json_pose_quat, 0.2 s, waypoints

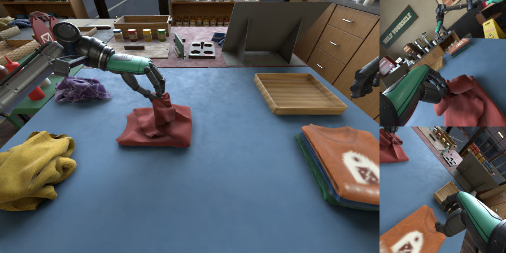R 471 -369 188, 0 -1 -100, 95 33 0, 35, tips 15 22 124, 21 72 125, 4 72 125, -13 73 121, -28 74 109. L 581 97 118, -2 -41 -91, 0 91 -41, 0, tips 16 -43 122, 21 -57 125, 4 -56 124, -13 -53 122, -27 -54 109. Base. Head 0 30. Camera 205 0 378, 70 0 -71, 0 -100 0
{"right": {"position": [0.471, -0.369, 0.188], "rotation": [0.004, 0.581, 0.814, -0.002], "gripper": 0.035, "thumb": [0.015, 0.022, 0.124], "index": [0.021, 0.072, 0.125], "middle": [0.004, 0.072, 0.125], "ring": [-0.013, 0.073, 0.121], "little": [-0.028, 0.074, 0.109]}, "left": {"position": [0.581, 0.097, 0.118], "rotation": [0.007, -0.003, -0.978, 0.208], "gripper": 0.000, "thumb": [0.016, -0.043, 0.122], "index": [0.021, -0.057, 0.125], "middle": [0.004, -0.056, 0.124], "ring": [-0.013, -0.053, 0.122], "little": [-0.027, -0.054, 0.109]}, "base": [0.000, 0.000, 0.000], "head": [-0.001, 0.525]}

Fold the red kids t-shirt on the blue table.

{"right": {"gripper": 0.036}, "left": {"position": [0.581, 0.114, 0.102], "rotation": [0.009, -0.003, -0.970, 0.245], "thumb": [0.017, -0.053, 0.118], "index": [0.021, -0.049, 0.122], "middle": [0.004, -0.054, 0.123]}, "head": [-0.003, 0.525]}
